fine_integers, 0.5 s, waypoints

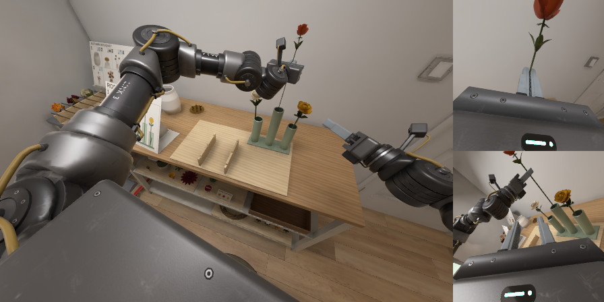R 561 -68 372, 60 80 -2, 68 -52 -51, 36. L 787 111 437, 99 -11 -3, -11 -99 0, 2. Camera 120 37 648, 58 31 -75, 47 -88 0
56079,-6822,37238,-17140,-3380,-12768,3551,78658,11100,43673,21977,-1169,21350,159

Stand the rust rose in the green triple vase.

56039,-6842,37249,-17117,-3361,-12764,3551,79235,11222,33040,22216,-1147,21065,0
